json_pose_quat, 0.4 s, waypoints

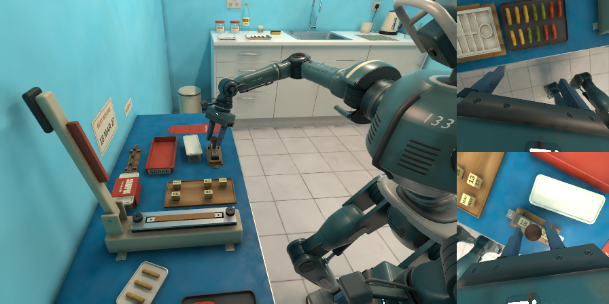R 457 -462 817, 30 19 -93, 53 -85 0, 46. L 415 285 921, 29 -17 -94, -51 -86 0, 110. Camera 619 391 1333, -21 -81 -55, -97 24 2
{"right": {"position": [0.457, -0.462, 0.817], "rotation": [0.048, -0.945, -0.273, -0.175], "gripper": 0.046}, "left": {"position": [0.415, 0.285, 0.921], "rotation": [0.044, 0.951, -0.259, 0.162], "gripper": 0.110}}

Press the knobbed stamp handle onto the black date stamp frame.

{"right": {"position": [0.457, -0.462, 0.821], "rotation": [0.048, -0.945, -0.271, -0.175], "gripper": 0.052}, "left": {"position": [0.416, 0.285, 0.921]}}
